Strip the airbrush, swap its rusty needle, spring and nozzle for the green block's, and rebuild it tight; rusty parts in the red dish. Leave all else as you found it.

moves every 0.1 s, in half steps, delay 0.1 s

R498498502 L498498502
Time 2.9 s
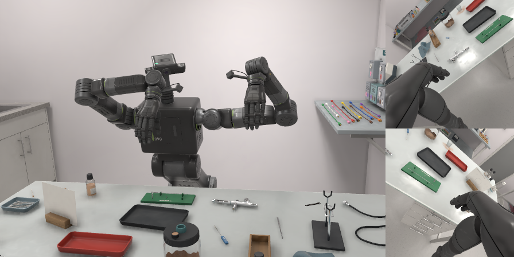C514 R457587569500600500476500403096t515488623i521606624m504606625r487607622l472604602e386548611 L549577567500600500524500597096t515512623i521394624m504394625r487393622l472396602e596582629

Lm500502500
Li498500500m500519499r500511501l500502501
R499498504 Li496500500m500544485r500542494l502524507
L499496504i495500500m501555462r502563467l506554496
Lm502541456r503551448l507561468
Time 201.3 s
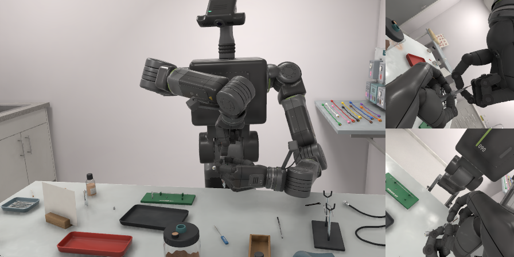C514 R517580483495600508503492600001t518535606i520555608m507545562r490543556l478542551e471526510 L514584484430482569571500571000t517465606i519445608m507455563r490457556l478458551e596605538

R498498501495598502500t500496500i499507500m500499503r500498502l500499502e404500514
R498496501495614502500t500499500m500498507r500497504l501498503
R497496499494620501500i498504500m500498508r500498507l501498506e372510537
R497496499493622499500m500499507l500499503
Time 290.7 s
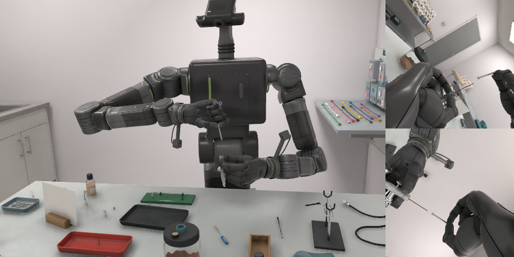C514 R515558481531501405595494531000t517539606i519551608m507545563r490542556l478542551e407563550 L513584483404482521522498598000t518465606i519446608m507455563r490457556l478458551e604615560

hold
hold
hold
hold
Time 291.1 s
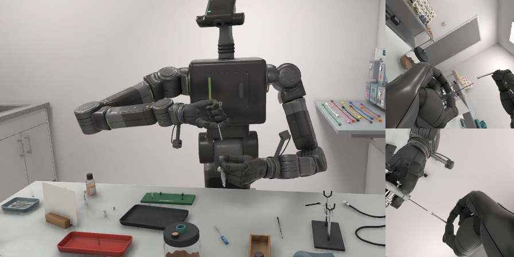C514 R515558481531501405595494531000t517539606i519551608m507545563r490542556l478542551e407563550 L513584483404482521522498598000t518465606i519446608m507455563r490457556l478458551e604615560

R488496508506502499500
R469496518513502501500
R443498534526504504500
R424500547533504505500
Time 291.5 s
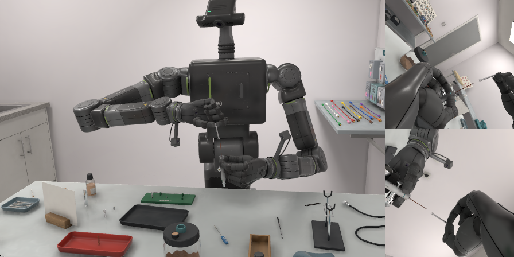C514 R512558482530505405595492529000t517539606i519551608m507545563r490542556l478542551e404560553 L514584482404482521522498598000t518465606i519446608m507455563r490457556l478458551e604615560

R431500542532504503500
R447502533525504502500
R460504524521504504500
R463506521519504504500e486466548
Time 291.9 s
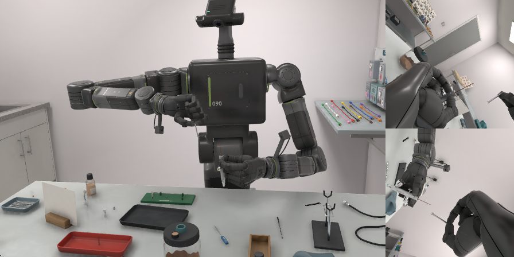C514 R498559491527525407596489525000t517539606i519551608m507545563r490542556l478542551e395543568 L513584483404482521522499598000t518465606i519446608m507455563r490457556l478458551e604615560

R462504519521504502500
R460508522521504502500
R458508523522504501500
R459510525523502503500
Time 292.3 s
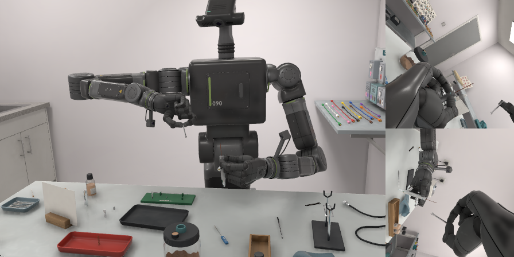C514 R489561495523539411597488520000t517539606i519551608m507545563r490542556l478542551e393538578 L513584483404482521522498598000t518465606i519446608m507455563r490457556l478458551e604614560

R460510524523502503500
R454514525526504504500 L502498499499500503500
R436526533537506505500 L502498499497500508500
R420538542546508506500 L503500501496500511500
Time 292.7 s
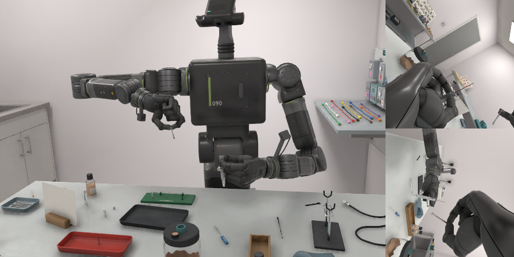C514 R479564500520554418598486515000t517539606i519551608m507545563r490542556l478542551e392539589 L513584483404481521522499598000t518465606i519446608m507455563r490457556l478458551e604615561

R416548546550508504500e506522558 L501500502497500508500
R418556543551508506500t501504498r500501499e505518541
R424564536553508507500e503510521
R429570532553508507500
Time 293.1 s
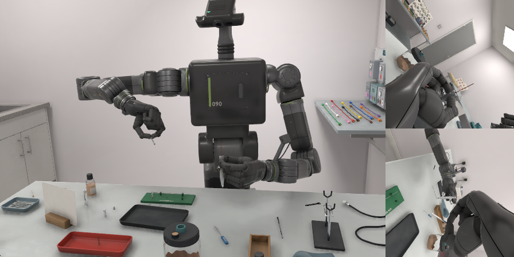C514 R462575510514578439599486506000t517539606i519551608m507545563r490542556l478542551e393543601 L513584483405477522522502598000t518465606i519446608m507455563r490457556l478458551e600617562

R433578527552508508500
R438586528551508506500
R445592524551508506500 L502498499
R452600519552508508500
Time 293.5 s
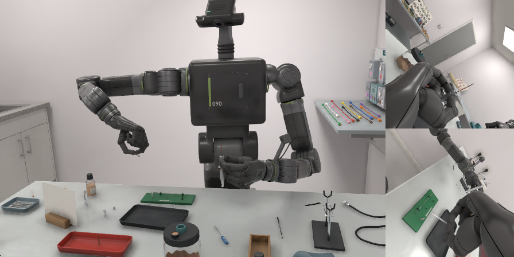C514 R447592518509595471599490496000t518539606i519551608m507545563r490543555l478542551e393542601 L513584483405477522522502598000t518465606i519446608m507455563r490457556l478458551e600616562

R462602513547508507500
R471600509543508507500
R483586505533506505500
R493568503521504504500
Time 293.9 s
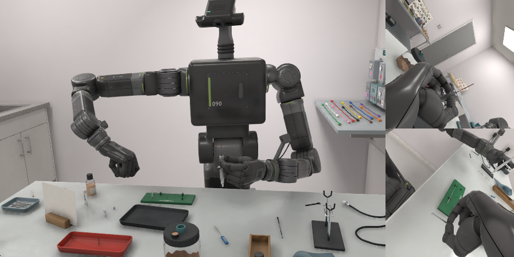C514 R438613523504600505599496488000t518539606i519551608m507545563r490543555l478542551e392541589 L513584483405477522522502598000t518465606i519446608m507455563r490457556l478458551e600616562

R498548501
R500532500
R503520501
R502512499
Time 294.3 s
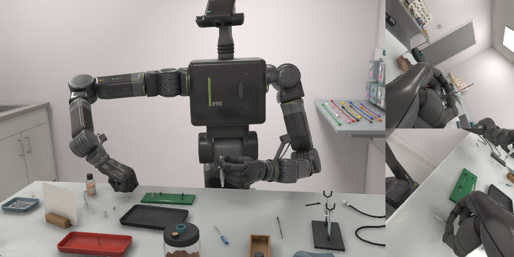C514 R437625524503599515599499486000t518539606i519551608m507545563r490543555l478542551e393542582 L513584483405477522522502598000t518465606i519446608m507455563r490457556l478458551e600616562

R502506499
R502504499
R503502501
R503502501
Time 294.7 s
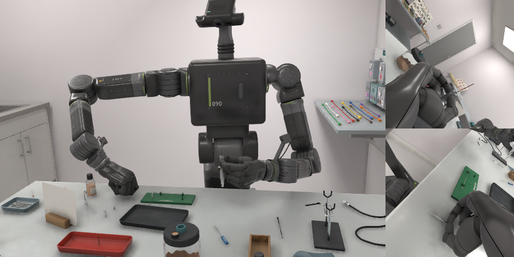C514 R437627523503599514599499486000t518539606i519551608m507545563r490543555l478542551e393543581 L513584483405477522522502598000t518465606i519446608m507455563r490457556l478458551e600616562

hold
hold
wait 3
L502500499
hold
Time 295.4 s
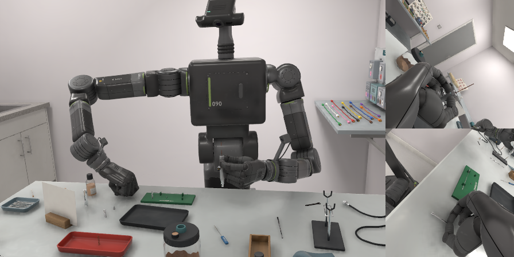C514 R437628523503599514599499486000t518539606i519551608m507545563r490543555l478542551e393543580 L513584483405477522522502598000t518465606i519446608m507455563r490457556l478458551e600616562

hold
Rt501503499
Rt500502499i500498498
Rt500499500i500501500
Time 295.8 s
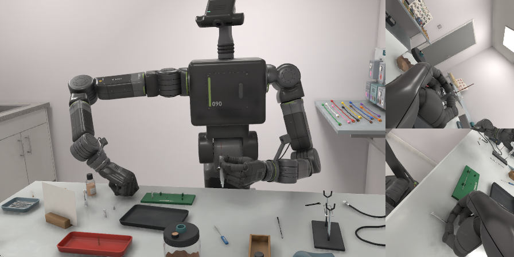C514 R437628523503599514599499486000t518538607i519551608m507545563r490543555l478542551e393543580 L513584483405477522522502598000t518465606i519446608m507455563r490457556l478458551e600616562

hold
Rt500498500i500502500
Rt500494500i499508500m500500502r500499502l500499501
Rt500494500i499509500m500498507r500498506l501498505
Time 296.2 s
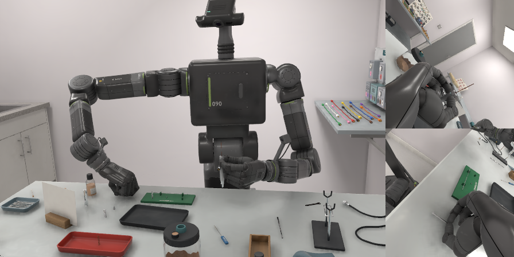C514 R437628523503599514599499486000t518537606i519553608m507545563r490543556l478542551e393543580 L513584483405477522522502598000t518465606i519446608m507455563r490457556l478458551e600616562

Rt500496500m500498507r500499504l500498504
Rm500499507r500499507l501498506
Rm499500505
Rr500499505l501499504
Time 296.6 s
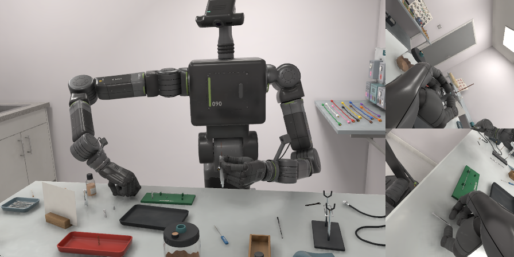C514 R437628523503599514599499486005t518532606i518561608m507543571r490541562l479539556e393543580 L513584483405477522522502598000t518465606i519446608m507455563r490457556l478458551e600616562

R502492499l500500502
R502486499m500500501
R504468500497498499500
R506450499491498500500
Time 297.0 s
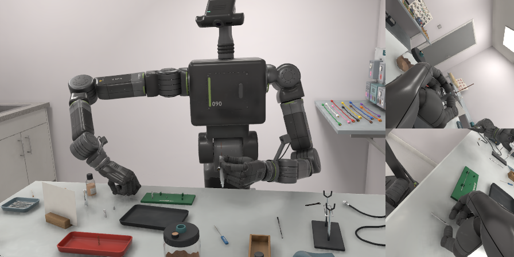C514 R437626523503599514599499486005t518532606i518562608m506543574r490540566l479539559e393543581 L513584483405477522522502598000t518465606i519446608m507455563r490457556l478458551e600616562

R513432499479496498500
R521420497466494498500
R534412493457492497500
R544410487452492495500e502508565 Le498500501
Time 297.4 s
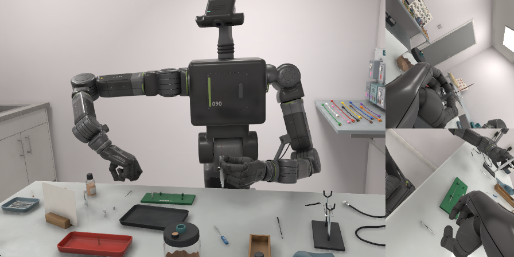C514 R441609522504600491599495491005t518532606i518562608m506543574r490540566l479539559e392541594 L513584483405477522522502598000t518465606i519446608m507455563r490457556l478458551e600616562

R554416483450490496500
R560424478450490496500
R566432477450490496500
R573436472449490494500 Lt502480489i505521481
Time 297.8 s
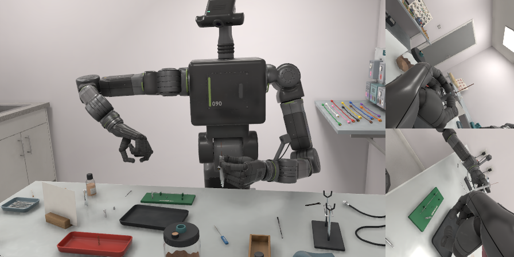C514 R451595517508592461600491499005t518532606i518562608m506543574r490540566l479539559e393543601 L513584483405477522522502598000t518465606i519446608m507455563r490457556l478458551e600616562

R578440468447490495500
R583448465447490495500
R587456464449490494500
R591462459449490494500
